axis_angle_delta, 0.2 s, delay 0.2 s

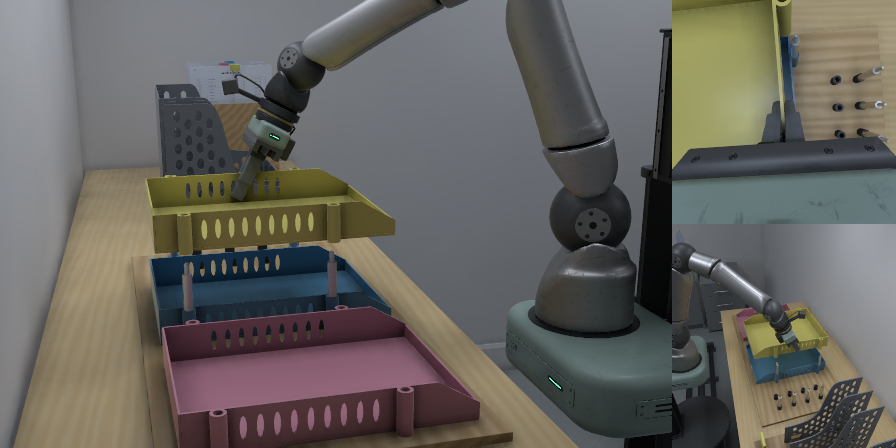R 534 -232 170, 48 1 -88, 2 -100 0, 3. Camera 683 1134 468, -21 -94 -25, -97 22 -1

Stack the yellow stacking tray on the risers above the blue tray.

position: 0.1 -1.7 -1.0; rotation: 0.98 0.18 -0.11 1.0; gripper: 0.0
